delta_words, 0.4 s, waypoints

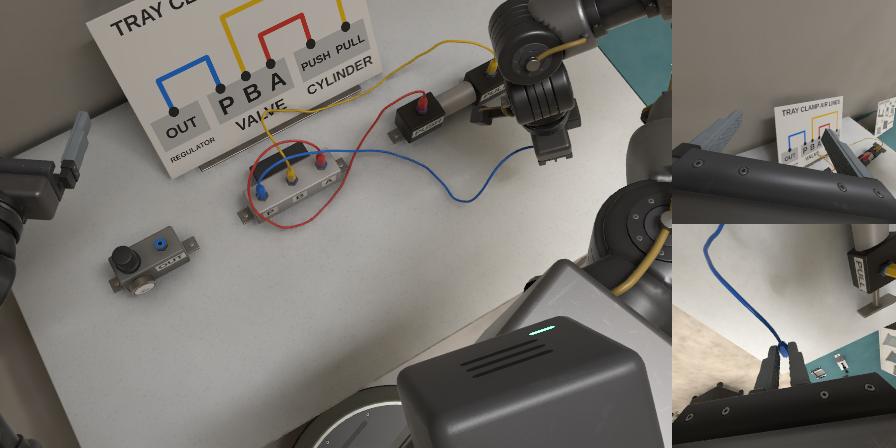R 324 979 475, 35 93 10, -15 -5 99, 13. L -351 722 378, 6 27 96, 100 1 -7, 110. Camera 1119, 0 94 33, 100 0 0

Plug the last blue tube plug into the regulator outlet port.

R left 140 up 33 near 31 tipnear 1 cw 1 tipleft 16 close 13 L right 0
